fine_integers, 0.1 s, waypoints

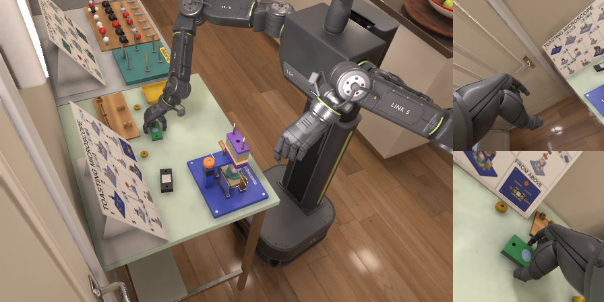R 533 -294 12, 0 0 -100, 95 -31 0, 35, tips 13 7 105, 13 72 105, 6 37 62, -8 34 55, -18 33 50. L 471 279 420, 0 0 -100, -100 4 0, 33, tips 13 -8 105, 12 -70 105, 5 -37 62, -9 -34 56, -18 -33 50. Base. Camera 926 606 1046, -41 -50 -76, -81 58 6
53332,-29412,1185,-25408,-18473,-14,3495,1267,687,10470,1256,7184,10523,566,3700,6197,-834,3411,5543,-1757,3300,5015,47116,27933,41986,21737,-22650,-8,3292,1297,-791,10450,1237,-7017,10529,549,-3670,6208,-860,-3369,5573,-1820,-3250,4993,0,0,0

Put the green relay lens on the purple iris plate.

53324,-29393,1040,-25320,-18591,-38,2872,1266,1085,10469,1255,6683,10521,566,3717,6154,-837,3418,5531,-1821,3301,4950,47136,28000,41960,21736,-22647,-14,3265,1288,-832,10448,1238,-7031,10530,550,-3671,6217,-862,-3371,5587,-1738,-3234,4928,13,-12,5
